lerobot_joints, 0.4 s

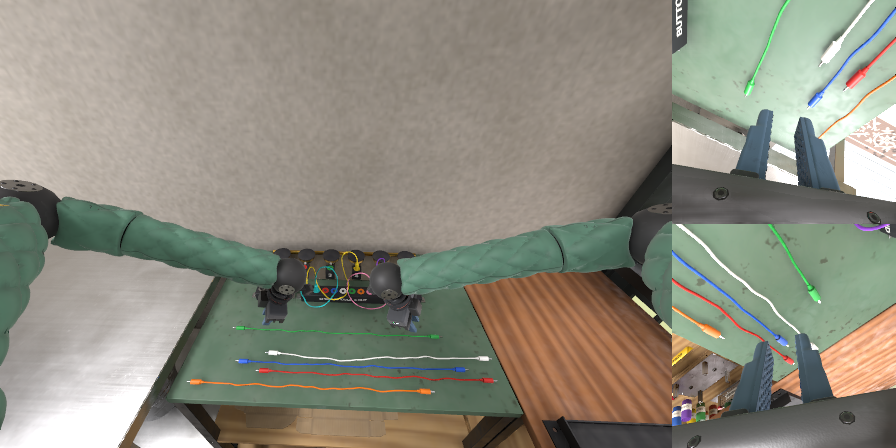R joints 86 40 -115 122 67 -96 22, 589 -203 159, 4 -46 -89, 90 -36 23, 21. L joints 90 41 -120 122 67 -90 10, 597 221 157, 6 42 -90, -96 -21 -16, 21. Torso joints 883. Base. Camera 154 3 813, 81 3 -58, 3 -100 0
{"right_j1.pos": 86.3, "right_j2.pos": 40.0, "right_j3.pos": -115.4, "right_j4.pos": 122.2, "right_j5.pos": 67.2, "right_j6.pos": -95.6, "right_j7.pos": 21.6, "right_grip.pos": 19, "left_j1.pos": 90.4, "left_j2.pos": 41.4, "left_j3.pos": -120.1, "left_j4.pos": 122.4, "left_j5.pos": 67.2, "left_j6.pos": -89.6, "left_j7.pos": 10.4, "left_grip.pos": 19, "t1.pos": 882.7, "forward.pos": 0.0, "left.pos": 0.0, "turn_left.pos": 0.0}

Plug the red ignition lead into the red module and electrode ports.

{"right_j1.pos": 88.7, "right_j2.pos": 41.3, "right_j3.pos": -127.0, "right_j4.pos": 122.9, "right_j5.pos": 66.3, "right_j6.pos": -104.7, "right_j7.pos": 4.3, "right_grip.pos": 19, "left_j1.pos": 88.8, "left_j2.pos": 28.4, "left_j3.pos": -126.2, "left_j4.pos": 120.0, "left_j5.pos": 72.8, "left_j6.pos": -104.3, "left_j7.pos": 8.4, "left_grip.pos": 19, "t1.pos": 881.6, "forward.pos": 0.1, "left.pos": 0.0, "turn_left.pos": 0.0}
